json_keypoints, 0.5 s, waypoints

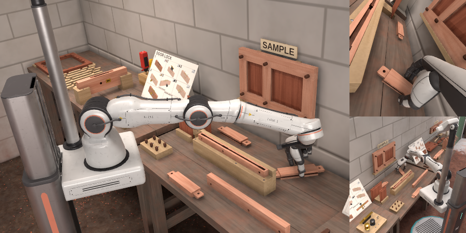R 830 -46 38, 13 -2 -99, 17 99 0, 66, tips 22 22 177, 33 109 179, 9 110 178, -14 57 93, -30 55 85. Base. Camera 100 -1293 1044, 16 87 -46, 97 -23 -10
{"arm": {"points": [813.5, -42.9, 156.9, 822.4, -88.1, 38.0, 836.8, -3.3, 38.0], "thumb": [21.5, 22.4, 177.1], "index": [33.5, 109.4, 178.5], "middle": [8.7, 110.1, 178.0], "ring": [-13.8, 56.7, 93.5], "little": [-30.4, 55.0, 85.0]}, "base": [0.0, 0.0, 0.000]}

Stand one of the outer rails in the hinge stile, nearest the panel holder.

{"arm": {"points": [813.3, -43.1, 142.9, 822.6, -88.6, 24.2, 837.0, -3.5, 24.1], "thumb": [21.6, 22.1, 177.0], "index": [33.7, 109.3, 178.5], "middle": [8.7, 110.3, 178.0], "ring": [-13.8, 56.8, 93.1], "little": [-29.7, 54.8, 84.6]}, "base": [0.0, 0.1, 0.000]}
